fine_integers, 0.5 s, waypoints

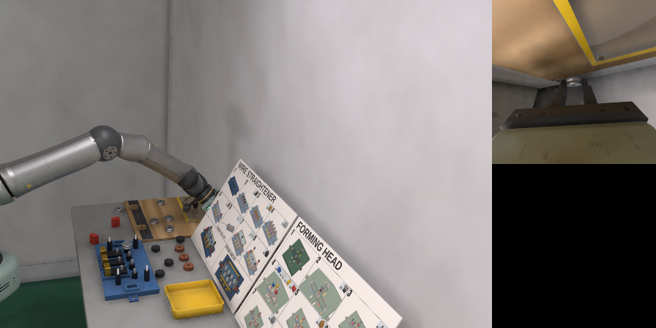R 633 -536 13, 15 -74 -66, 98 19 0, 27. Base. Camera -945 -993 807, 91 25 -33, 29 -96 7
63259,-53601,1319,15229,18510,-6877,2739,0,0,0

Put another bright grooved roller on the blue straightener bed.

60218,-47039,6632,17537,17741,-6521,1537,0,0,-2
